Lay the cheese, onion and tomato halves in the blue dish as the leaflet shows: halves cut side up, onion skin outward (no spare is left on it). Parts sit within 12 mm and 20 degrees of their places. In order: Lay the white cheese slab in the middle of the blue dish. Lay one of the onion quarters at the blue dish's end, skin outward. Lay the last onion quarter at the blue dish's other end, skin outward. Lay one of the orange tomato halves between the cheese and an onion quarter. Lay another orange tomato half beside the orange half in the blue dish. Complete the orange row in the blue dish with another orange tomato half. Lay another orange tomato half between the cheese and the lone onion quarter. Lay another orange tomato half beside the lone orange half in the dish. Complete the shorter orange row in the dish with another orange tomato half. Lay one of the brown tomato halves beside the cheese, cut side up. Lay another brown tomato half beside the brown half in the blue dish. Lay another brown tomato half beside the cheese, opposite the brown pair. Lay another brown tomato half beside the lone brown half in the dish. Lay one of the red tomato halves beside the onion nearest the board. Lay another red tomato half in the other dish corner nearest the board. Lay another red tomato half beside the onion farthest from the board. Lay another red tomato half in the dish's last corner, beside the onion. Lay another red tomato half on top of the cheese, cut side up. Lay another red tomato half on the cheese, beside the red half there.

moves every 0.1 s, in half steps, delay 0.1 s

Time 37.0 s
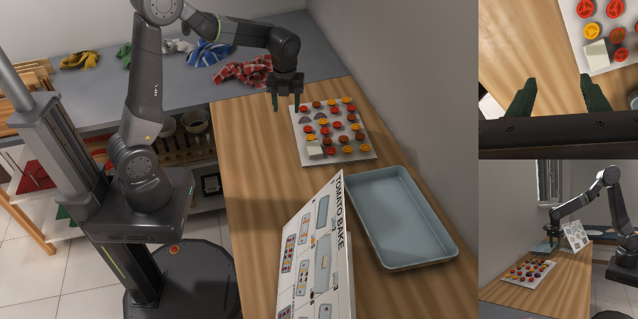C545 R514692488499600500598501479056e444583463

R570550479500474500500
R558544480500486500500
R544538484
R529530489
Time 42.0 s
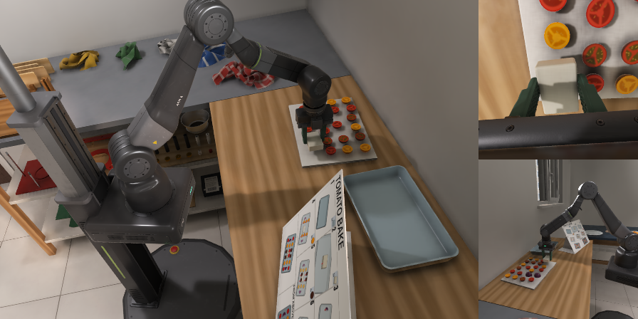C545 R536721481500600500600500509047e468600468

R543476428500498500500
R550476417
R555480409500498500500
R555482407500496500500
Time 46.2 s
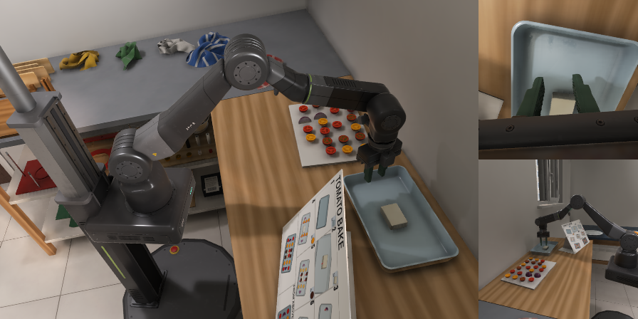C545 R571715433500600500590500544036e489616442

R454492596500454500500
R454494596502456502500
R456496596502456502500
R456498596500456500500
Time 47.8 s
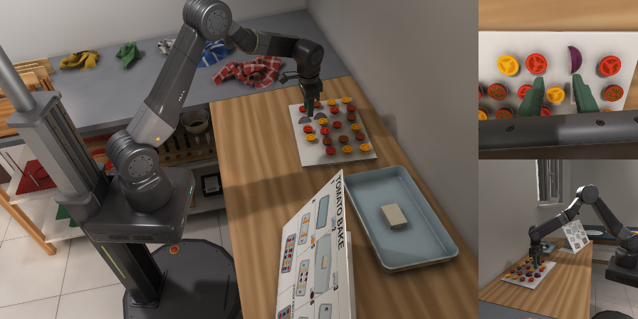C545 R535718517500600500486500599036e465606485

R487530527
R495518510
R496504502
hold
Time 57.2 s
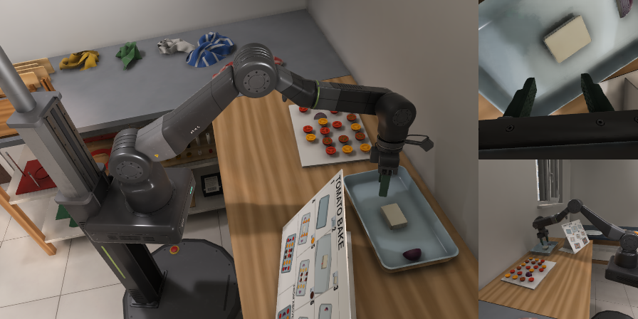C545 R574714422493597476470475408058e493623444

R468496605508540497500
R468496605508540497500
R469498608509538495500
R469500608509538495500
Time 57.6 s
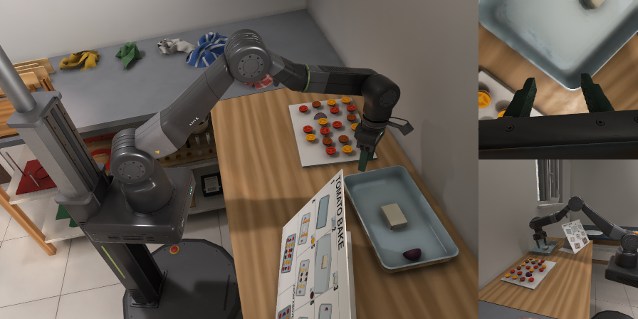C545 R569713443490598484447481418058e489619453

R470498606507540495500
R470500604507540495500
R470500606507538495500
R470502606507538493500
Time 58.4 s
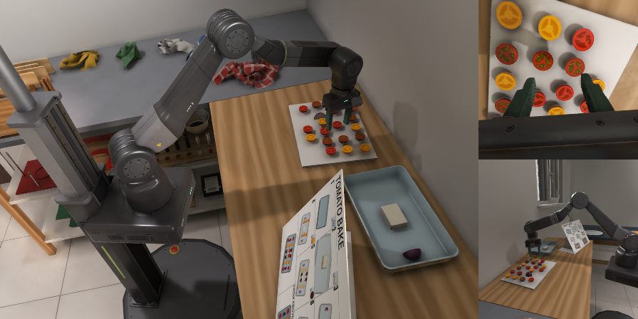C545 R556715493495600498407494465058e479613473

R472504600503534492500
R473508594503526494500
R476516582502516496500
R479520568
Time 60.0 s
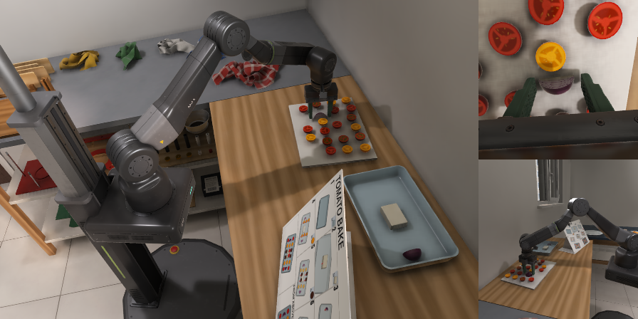C545 R547731523499600500400499499058e475622491

R498504500500500498500
hold
R498498500500500500485
R498498498
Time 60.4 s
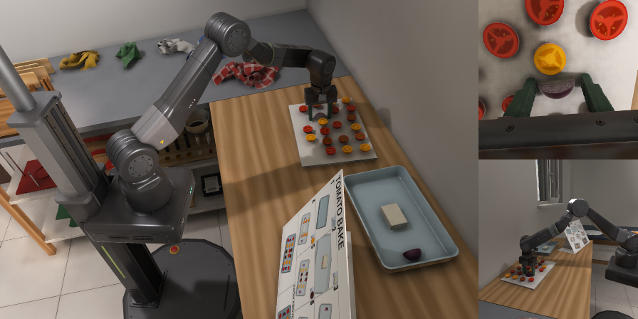C545 R547733523500600500400500499058e476623492

hold
hold
hold
hold
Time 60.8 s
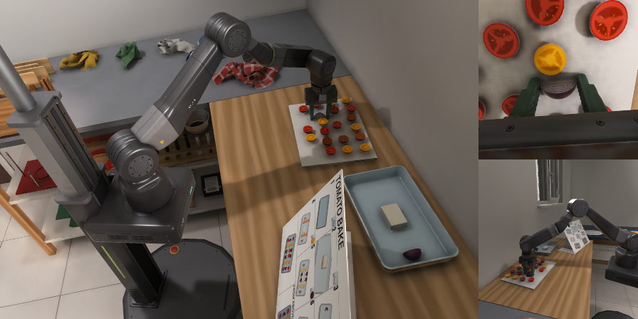C545 R547733523500600500400500499048e476623492

R498494498
R498478498
R498460498
R498452500
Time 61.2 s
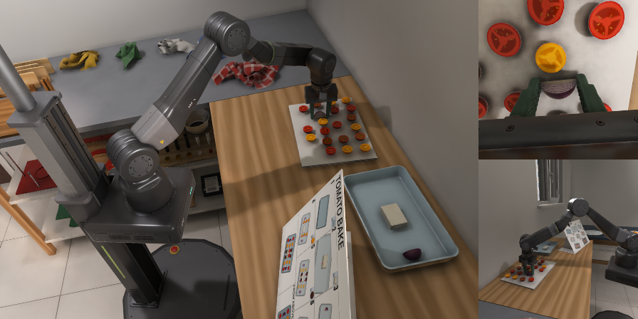C545 R547730523500600500400500499047e475622492

R498456500
R498474498
R498490498
hold
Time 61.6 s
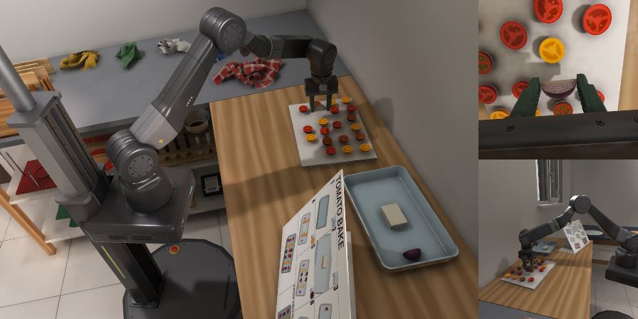C545 R547723523500600500400500499047e473618490

hold
hold
hold
R496498496
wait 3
R507486475
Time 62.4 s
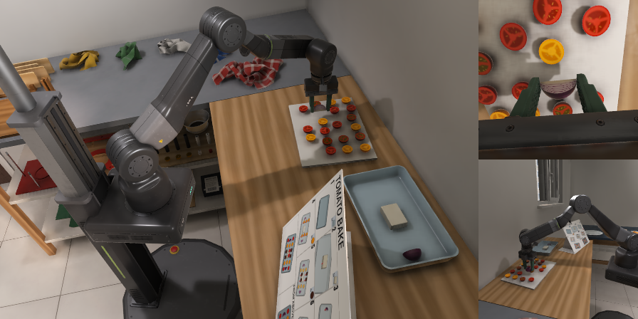C545 R547723523500600500400500499047e473618490

R517474447500498500500
R524468424
R527470410500496500500
R532474403500494500500
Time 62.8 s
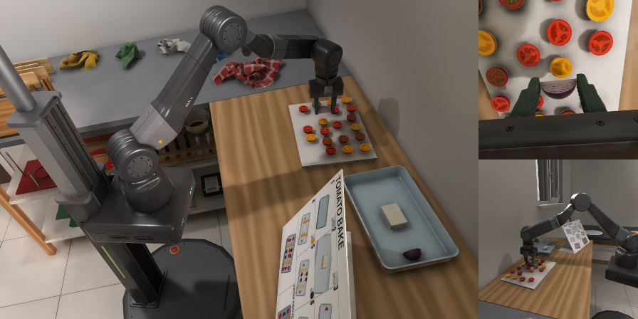C545 R551719513500600500400500498047e475615484

R532480401500494500500
R534484401500496500500
R532488399498496500500
R532492399498494500500
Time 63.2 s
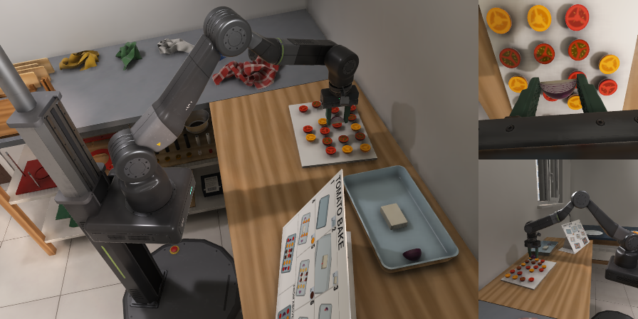C545 R558714492500600501400500494047e478612473

R532494399500494498500
R532498397500494498500
R532500397500496500500
R534504399500496500500
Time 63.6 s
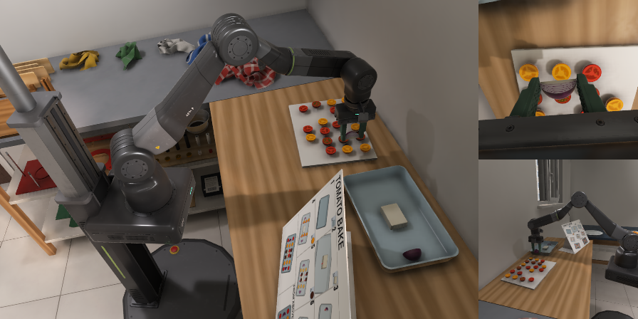C545 R566713469500600500401500490047e483613462

R534508401500494500500
R532516403498494500500
R529526406498496498500
R524542424
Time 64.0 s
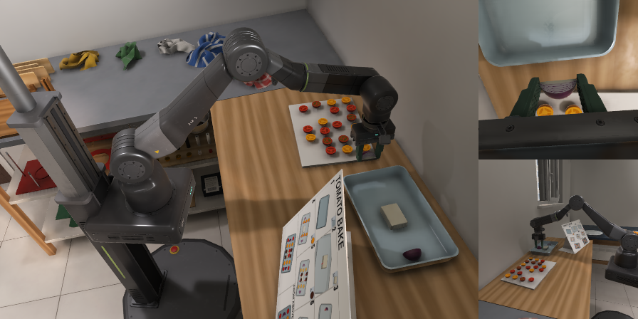C545 R573716448500600500401500486047e489618451

R518554443500498500500
R509558469
R501554486
R498540498
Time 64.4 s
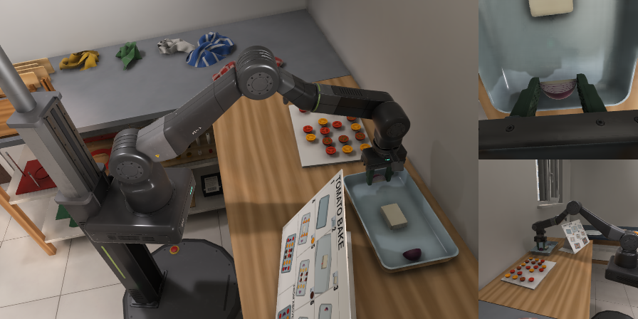C545 R578727435499600500401499484047e495627445

R498528500500500498510
R498516500500500498507
hold
hold
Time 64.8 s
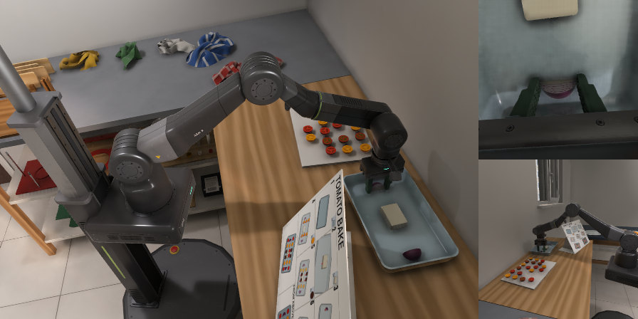C545 R578734434500600500401500484047e497630445

hold
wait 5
R498498502
hold
hold
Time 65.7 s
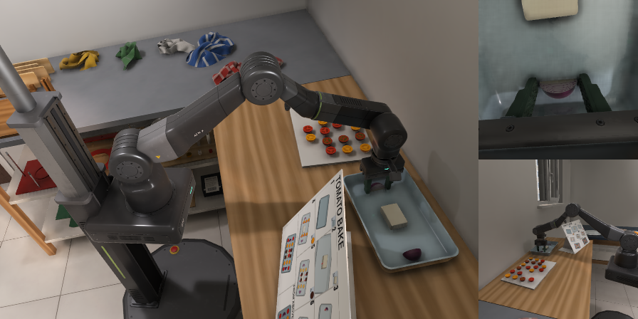C545 R578734435500600500401500484054e497630445

hold
R500472500
R500444502500500500490
R499424514
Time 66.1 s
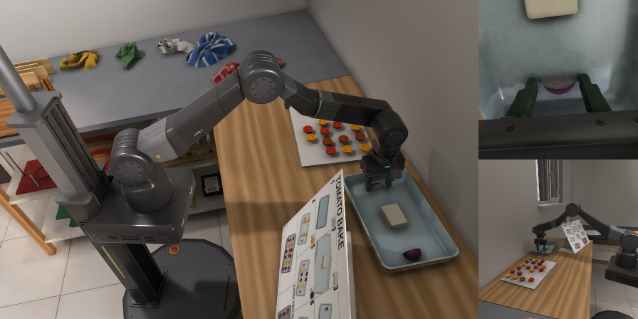C545 R578730435500600500401500484054e496629445

R497422532
R498440560500502500500
R498464582
R499484596500502500500
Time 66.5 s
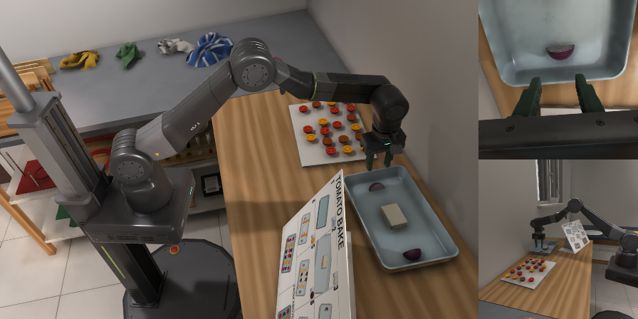C545 R578716445500600500401500485044e492622448

R498494598500504500500
R499502594
R499508588502502500500
R499520572
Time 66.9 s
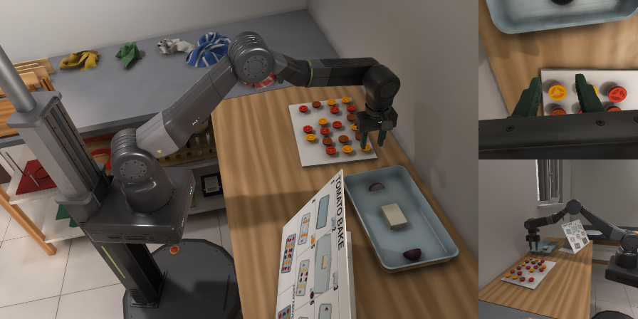C545 R578716466500600500401500487044e491624459

R497530552
R497536530
R499534514500500500500
R498522504
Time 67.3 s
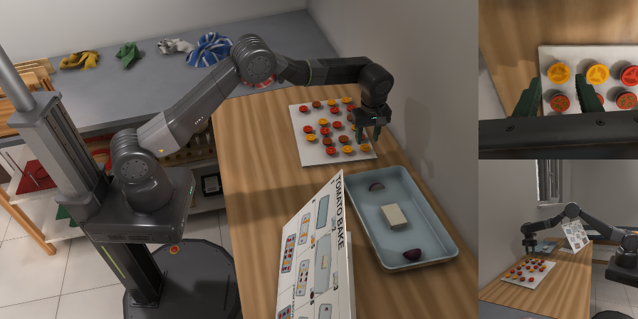C545 R578723476500600500401500488044e492629466

hold
hold
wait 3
R498498496
hold
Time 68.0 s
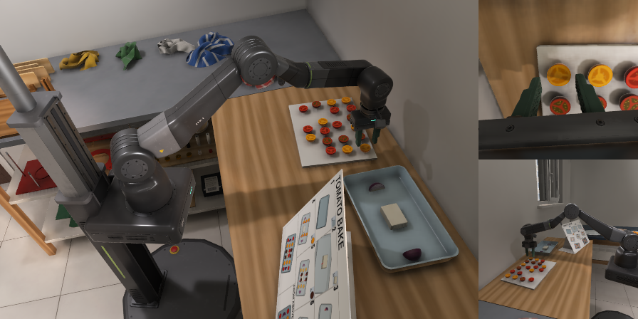C545 R578725476500600500401500488044e493630467

hold
hold
R496512498
R494526497
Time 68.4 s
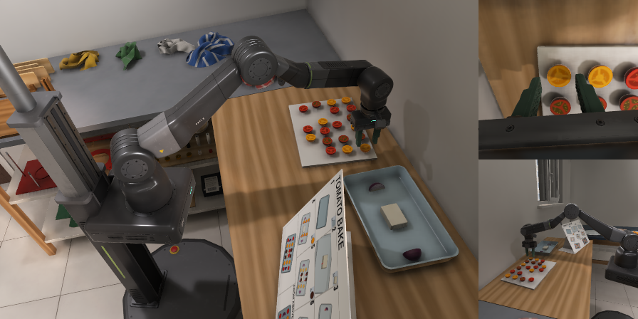C545 R578725476500600500401500488044e493630467

R496530498
R496524498
R496512498
hold
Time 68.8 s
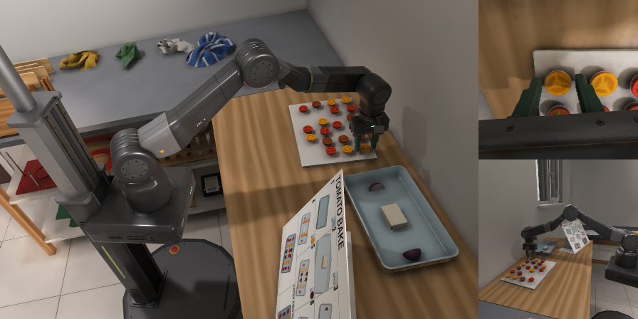C545 R578731476500600500401500488044e494633467

hold
R498498500500500500486
hold
hold
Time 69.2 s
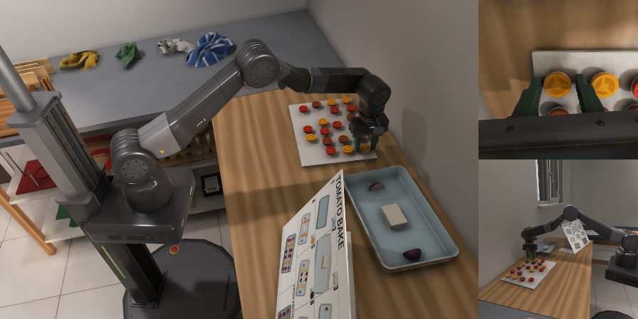C545 R578731476500600500401500488042e494633467

hold
R498486498
R498468498
R498454498
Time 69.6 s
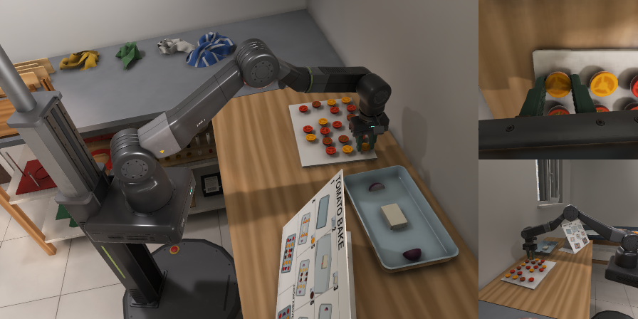C545 R578729476500600500401500488032e494633467

R498452498
R498464498
R498482498
hold
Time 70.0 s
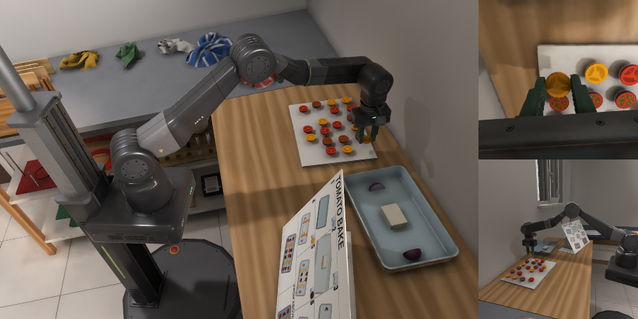C545 R578721476500600500401500488032e492628466

hold
hold
R497490474
R499482448
R501476426
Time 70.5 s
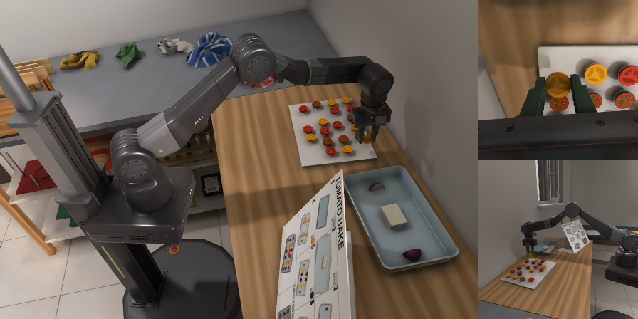C545 R578721474500600500401500488032e492628465

R500476414
R499480405
R500484401
R500490401
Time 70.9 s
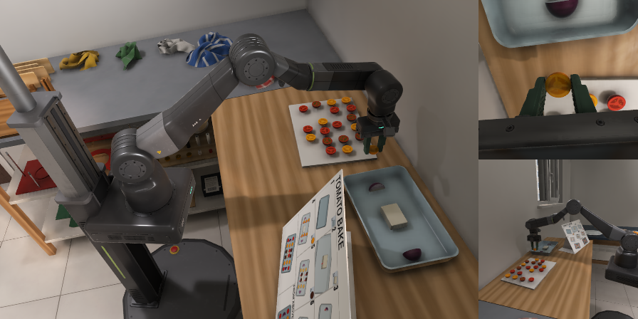C545 R578716456500600500401500488032e492623456

R500498401
R501510404
R501522412
R500542436
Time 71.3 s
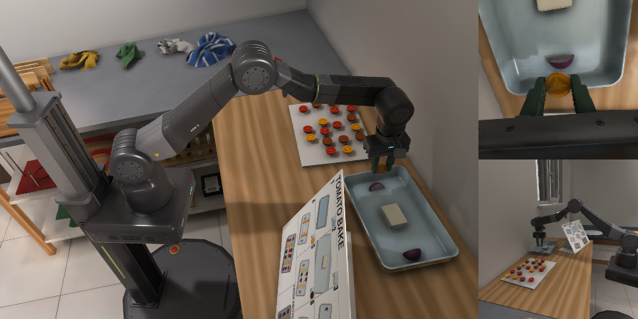C545 R579716435500600500401500488032e493623444

R500554462
R498556482
R497548492
R498538500
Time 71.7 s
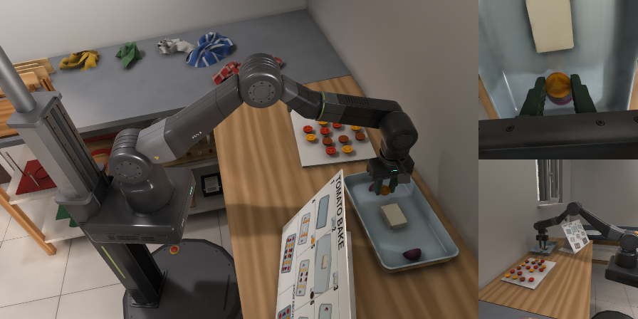C545 R579727425500600500401500488032e496629439

R498526502500500498509
R498512500
hold
R498502500
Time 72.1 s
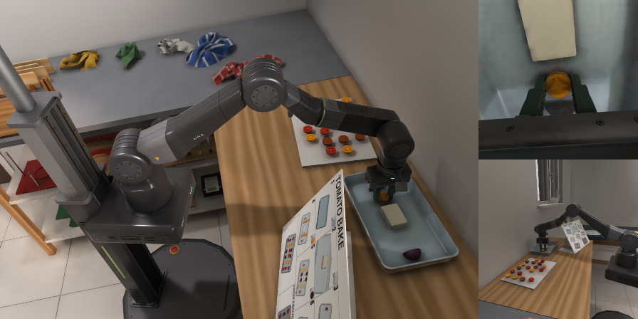C545 R579733425501600500401501488032e498631439

hold
hold
hold
hold
hold
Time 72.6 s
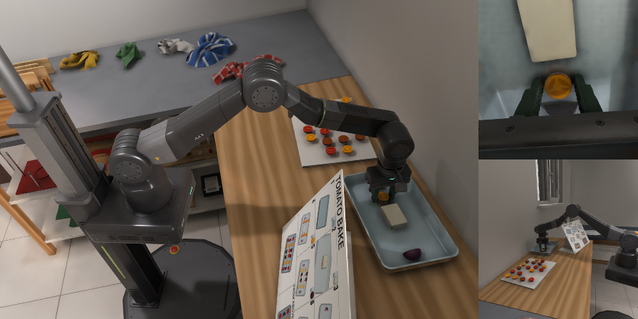C545 R579733425500600500401500488041e498631439

hold
hold
R498498502
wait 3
R498472500
R498444504500500500504
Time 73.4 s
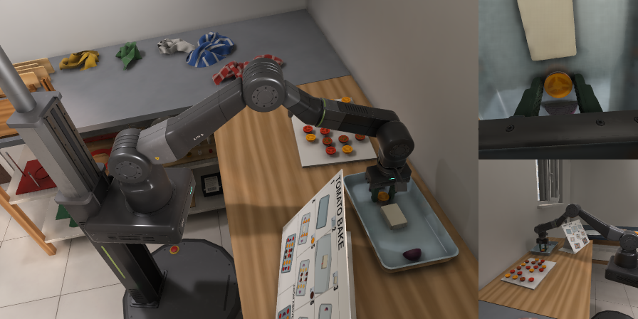C545 R579733425500600500401500488041e498631439

R492424519500494500500
R486424539500486500500
R478442562500478500500
R472468580500470500500
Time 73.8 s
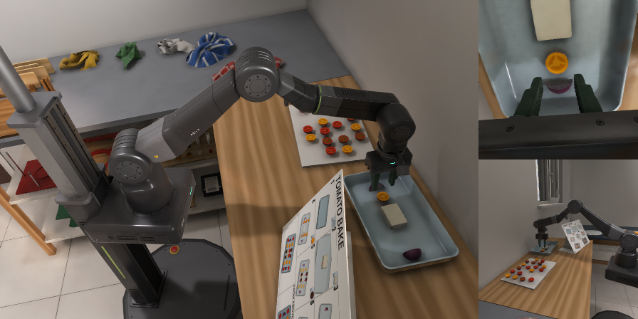C545 R578721428501600500401501484041e493623442

R471484588500466500500
R469492587500464502500
R469498587500464502500
R469502589500466500500
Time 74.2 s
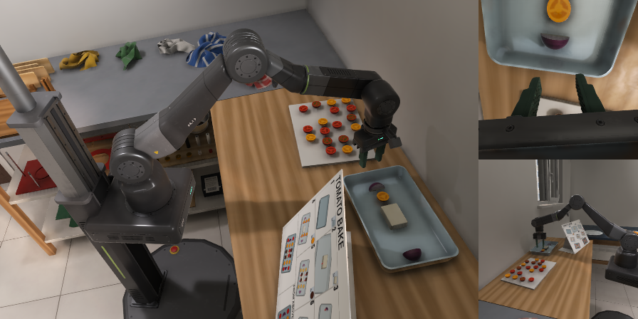C545 R572715448500600500409500459045e488616451

R469504587500466500500
R472508584502468500500
R475520570502478500500
R481530554500488500500
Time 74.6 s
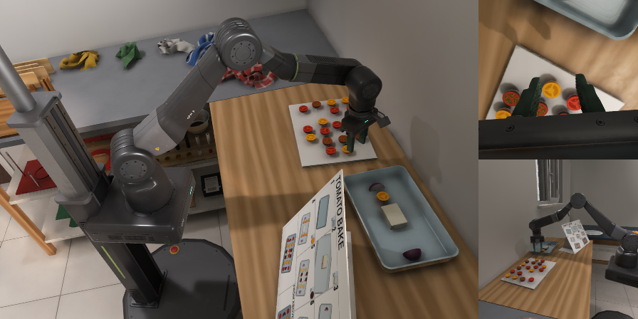C545 R566716467500600500422500437045e484614461

R487536535
R492534517
R496520504
hold
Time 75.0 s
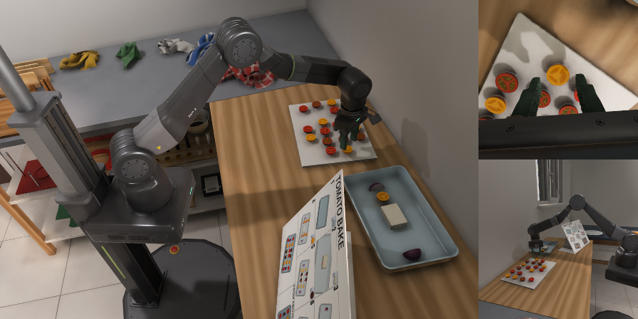C545 R563724476500600500426500433045e484617466

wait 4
R498498498
hold
hold
R498514498
R498528498
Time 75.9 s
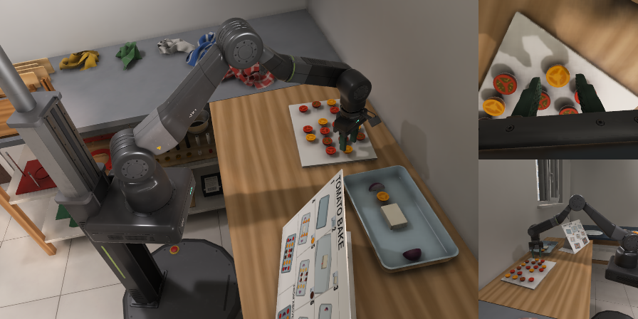C545 R563725476500600500426500433045e485617466

R498530498
R496522498
R496512498
R498504498
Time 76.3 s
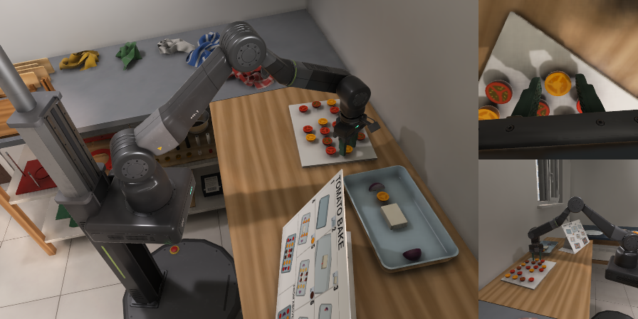C545 R563731475500600500426500433045e487620467

hold
R498498498500500500485
hold
hold
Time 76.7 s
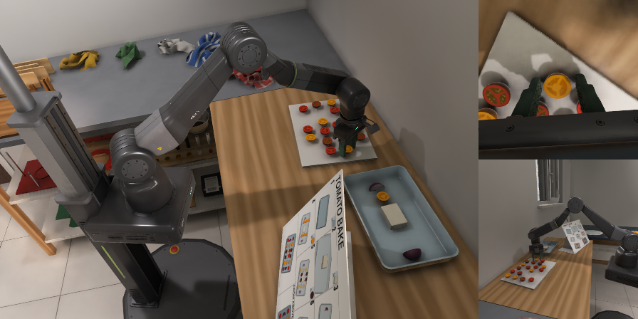C545 R563732475500600500426500433045e487620467

R498498500
hold
hold
R498486498
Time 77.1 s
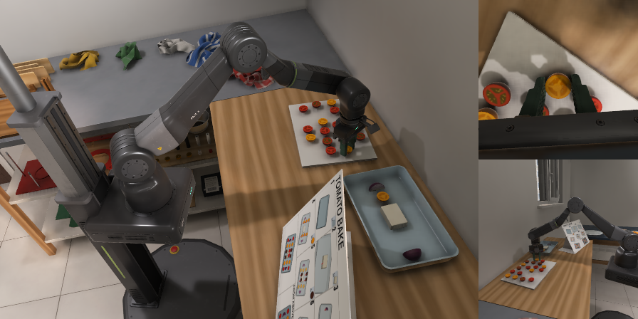C545 R563732476500600500426500433032e487620467

R498468498
R498454498
R498452498
R498464498
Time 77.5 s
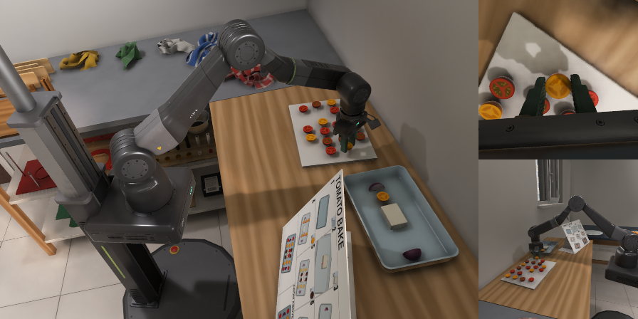C545 R563726475500600500426500433032e485618466

R498484500
R498494500
hold
hold
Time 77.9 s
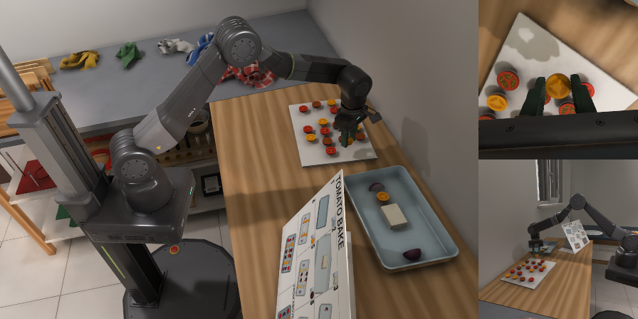C545 R563721476500600500426500433032e484616466

R499490472500494500500
R499480446500488500500
R501474424500480500500
R501474412500470500500
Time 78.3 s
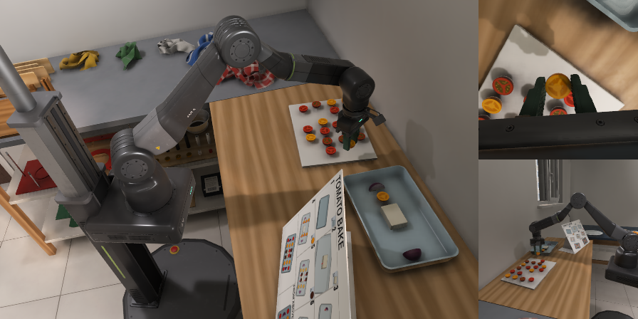C545 R563719468500600500430500428032e483614463

R501478406500466500500
R501484404500466500500
R503492404500466500500
R503498404500466500500
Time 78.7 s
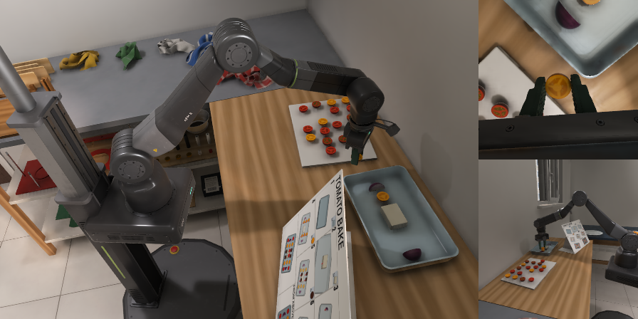C545 R564715447500600500451500413032e483611452

R501508404500466500500
R501518410500468500500
R501538430500476500500
R500554454500486500500
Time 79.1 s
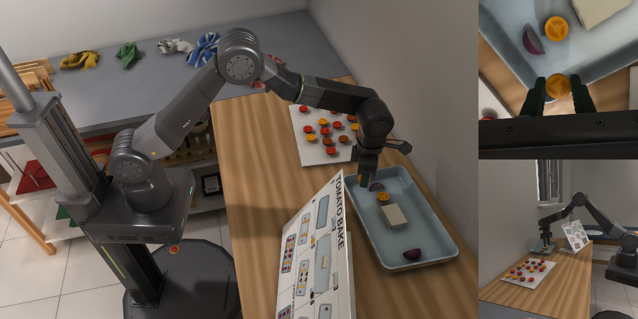C545 R565718427500600500473500404032e486612442

R500558476
R499552492
R496540500
R498528500498500498508
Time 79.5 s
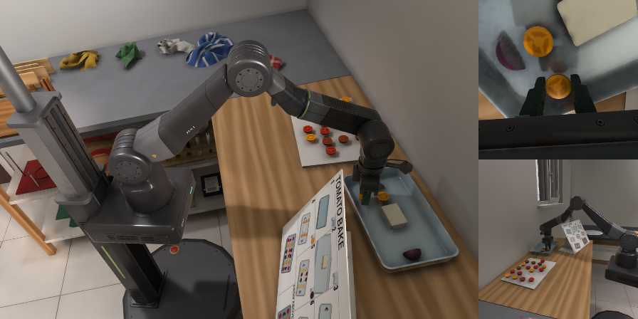C545 R565730423499600501477500403032e490618438

R498514500
R498504500500500500500
hold
R498498500
